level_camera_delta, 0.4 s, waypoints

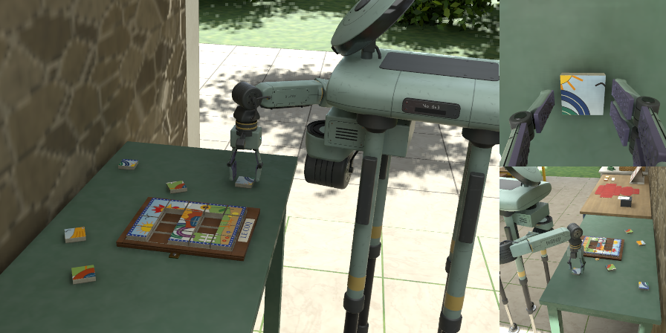R 6 801 1731, 0 100 0, -98 0 22, 63. Base. Camera 1676, 1 41 91, 100 -2 0

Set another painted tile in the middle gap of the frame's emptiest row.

R500510500500500501480 B500500500
